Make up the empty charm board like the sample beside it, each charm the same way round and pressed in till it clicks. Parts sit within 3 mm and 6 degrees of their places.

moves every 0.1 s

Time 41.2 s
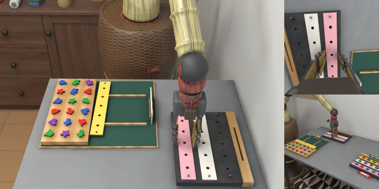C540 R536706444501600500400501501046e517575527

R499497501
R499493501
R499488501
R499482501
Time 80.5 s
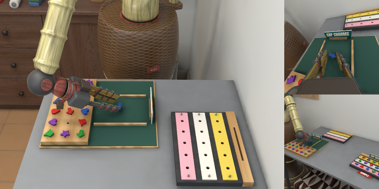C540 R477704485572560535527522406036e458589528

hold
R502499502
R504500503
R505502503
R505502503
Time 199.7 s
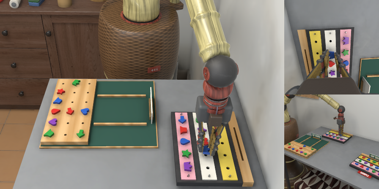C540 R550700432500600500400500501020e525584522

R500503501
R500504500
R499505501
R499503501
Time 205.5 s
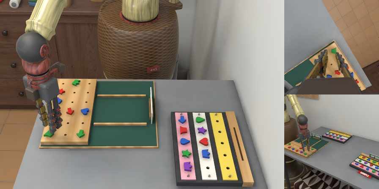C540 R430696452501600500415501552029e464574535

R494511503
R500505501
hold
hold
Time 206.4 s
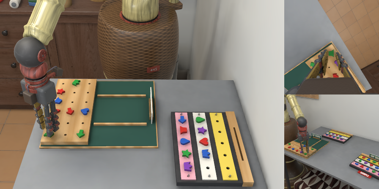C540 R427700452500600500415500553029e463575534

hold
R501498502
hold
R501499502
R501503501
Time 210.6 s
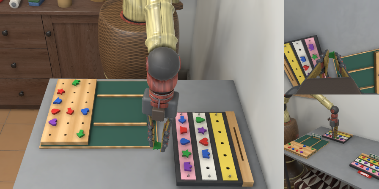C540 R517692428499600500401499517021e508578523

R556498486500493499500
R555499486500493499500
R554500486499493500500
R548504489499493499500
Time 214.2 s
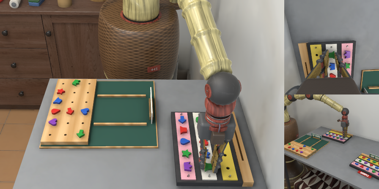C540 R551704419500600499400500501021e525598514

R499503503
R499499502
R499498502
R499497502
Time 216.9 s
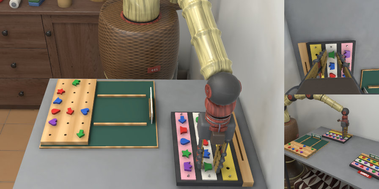C540 R551704419500600499400500501036e525596515

hold
R500495501
R499490502
R498483503
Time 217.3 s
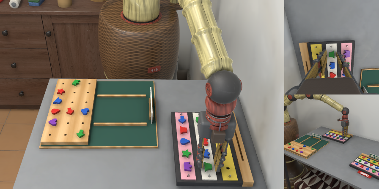C540 R551702419500600499400500501036e525596515

R496479504501501500500
R485479511501503500500
R469485522500505500500
R457490531500506500500
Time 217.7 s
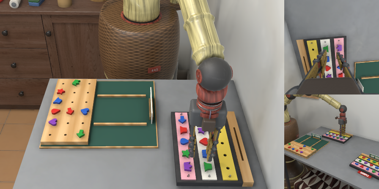C540 R545696423500600500400500505036e521587519

R453494534500506500500
R453497534500506500500
R454499533501506500500
R455499533501506501500
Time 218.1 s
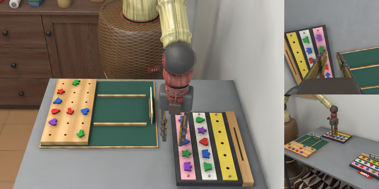C540 R523695439501600500401501514036e511573528

R454498534501506501500
R454497534500506501500
R454498534500506500500
R454499534501506500500
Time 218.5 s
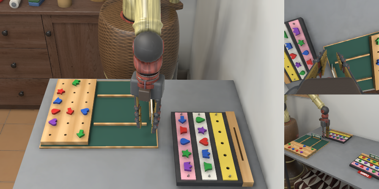C540 R506695451500600499402501522036e502564537

R454498534501506501500
R455498534501506501500
R455498534501506501500
R455498534501506500500
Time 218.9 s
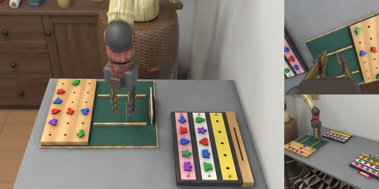C540 R484695466500600500405500532036e493558545

R455498533500506501500
R455498534500506501500
R455498534500507501500
R454497534501506501500
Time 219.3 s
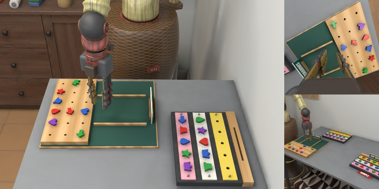C540 R465695480501600499409501540036e485554553

R454498534501506501500
R455499533501506500500
R455499534500506500500
R455498534500506501500
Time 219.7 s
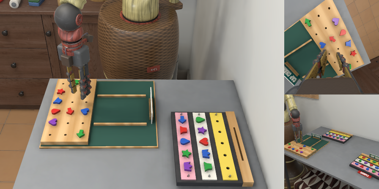C540 R445695494501600499412501548036e476552560

R455498534501506501500
R458499531501506501500
R463503527501505501500
R474508519500504501500
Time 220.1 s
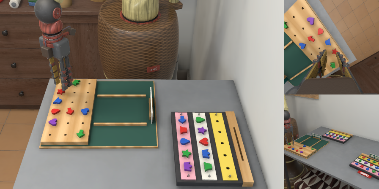C540 R428696505501600500416501555036e468551565

R487513511
R497512505
hold
hold
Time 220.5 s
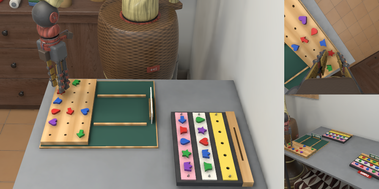C540 R426700507500600500417501556036e465554564

R500498501
hold
R500502501
R501506501
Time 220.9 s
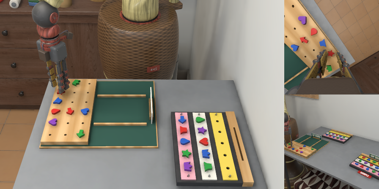C540 R426701507500600500417500556036e465554564

R501509502
R500508502
R500505501
hold
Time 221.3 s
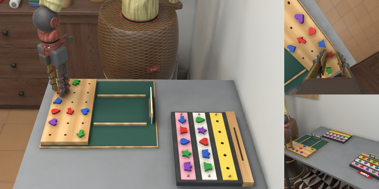C540 R426704507500600500417500556036e464556562

hold
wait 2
R501499501
R502500501
hold
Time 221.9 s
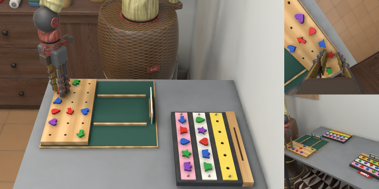C540 R426705507500600500417500556036e464556562

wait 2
R501498501500500500483
hold
R500498501
hold
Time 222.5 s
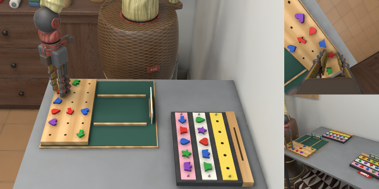C540 R426705507500600500417500556034e464556562

hold
hold
hold
hold
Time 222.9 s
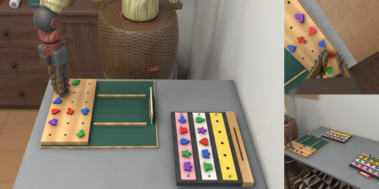C540 R426705507500600500417500556029e464556562

hold
hold
hold
R501496501
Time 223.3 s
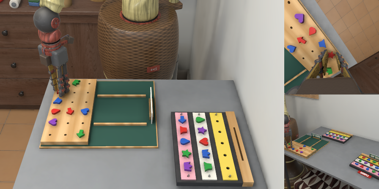C540 R426705507500600500417500556028e464556562

R501492501
R501482501
R504473500
R517465497
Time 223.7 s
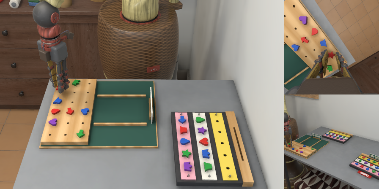C540 R426700506500600500417500556028e466553565

R531466493
R545477489
R552490487501501500500
R555498486
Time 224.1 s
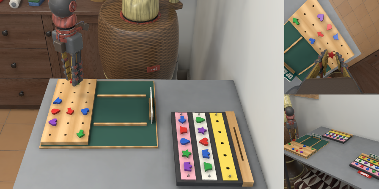C540 R441690503499600500417500556028e477547568

R555499486
R555499486
R555498486499501499500
R555499487
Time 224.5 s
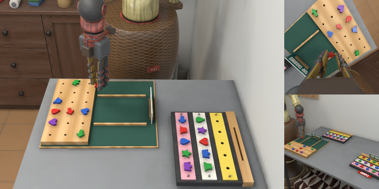C540 R466689496499600500418499557028e487546566

R555499487
R555500486
R555499485
R555499485
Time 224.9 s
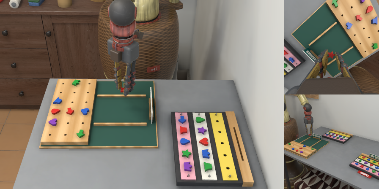C540 R489690490499600500418499557028e496547563

R555499486500501499500
R555499486
R555499485
R555499486
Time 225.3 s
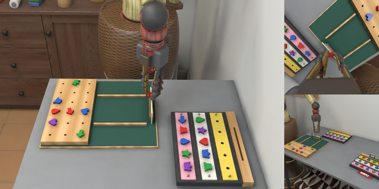C540 R512689484499600501418499558028e505549559

R555500486499501499500
R555499485
R555499486
R555499486
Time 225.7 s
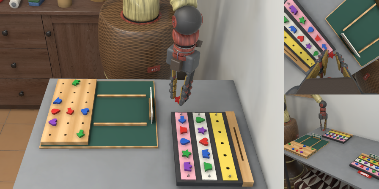C540 R535689478499600500419499559028e515552554

R554500485
R553500485500501499500
R551503486
R541513490
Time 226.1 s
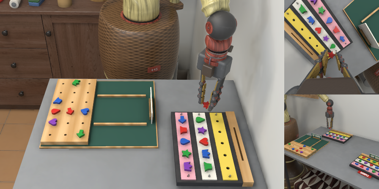C540 R555690472499600501419499559028e526558549

R529521493
R514523496
R504518499
R498509500
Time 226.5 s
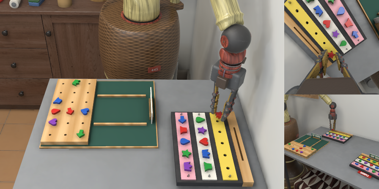C540 R567699469499600501419499559028e532565544

hold
R498499501
hold
hold
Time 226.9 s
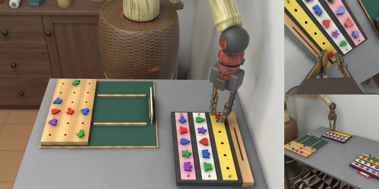C540 R566700469500600500419500559028e532565543

R499500500
R499501500
R498503501
R498504501
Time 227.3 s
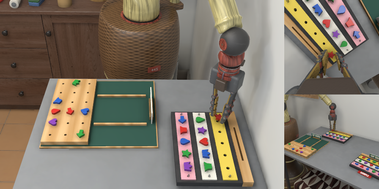C540 R566701469500600500419500559028e532566543

R498504501
R499503501
R499502501
hold
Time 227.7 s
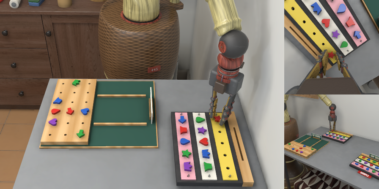C540 R566703469500600500419499559028e532567542

hold
hold
R500501501
R499505502
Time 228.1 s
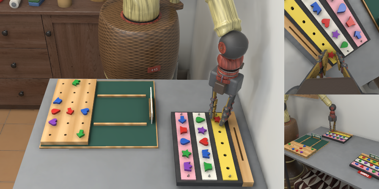C540 R566704469499600500419499559028e532567542

R499508502
R499512503
R499515503
R499516503
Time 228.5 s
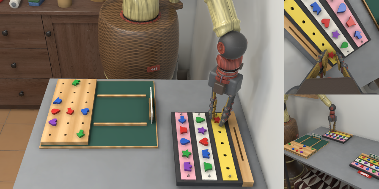C540 R566704469500600499419500559028e533568541

R499513503
R500508503
R500503502
R500499502
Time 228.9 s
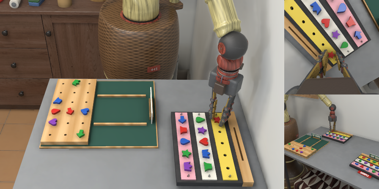C540 R566704469499600500419500559028e533568541

R500498502
hold
hold
R499497502
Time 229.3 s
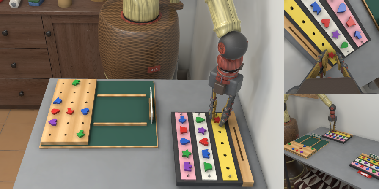C540 R566704469500600500419500559028e532567542

hold
hold
hold
R499497502500500500510
R499497502500500500506
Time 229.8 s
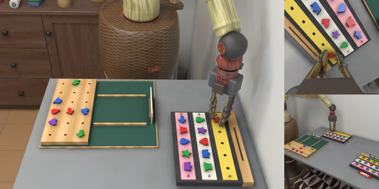C540 R566704469500600500419500559028e532567542

hold
hold
R499498501
hold
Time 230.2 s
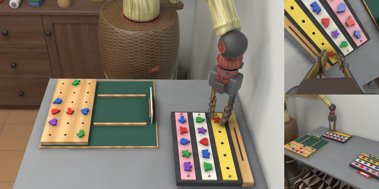C540 R566704470500600500419500559035e532567542

R499498500
R499493500
R499487500
R498480500
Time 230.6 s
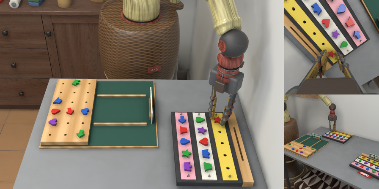C540 R566702469500600500419500559034e532566543

R489477502500499500500
R471476506
R455480509500498500500
R445488510500497500500
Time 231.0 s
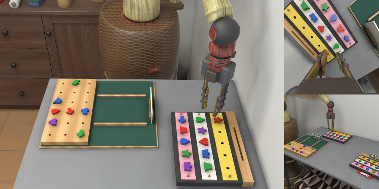C540 R556693471500600499418500558034e525559548

R442496510501497500500
R442499510501498500500
R443499510500498500500
R442499511500498501500
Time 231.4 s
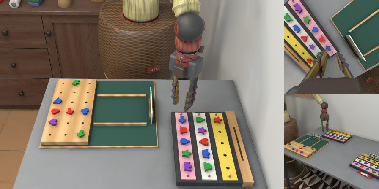C540 R532693475501600500416501555034e514554552

R442499512500498501500
R442498511500498501500
R442498511501497501500
R443499510
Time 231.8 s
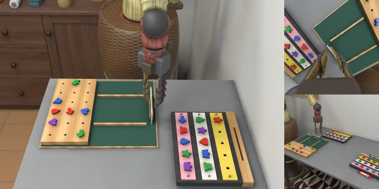C540 R508692479501600500415501552034e503551555

R443499511500498501500
R443499511500498501500
R443498511500497501500
R443499511500497501500
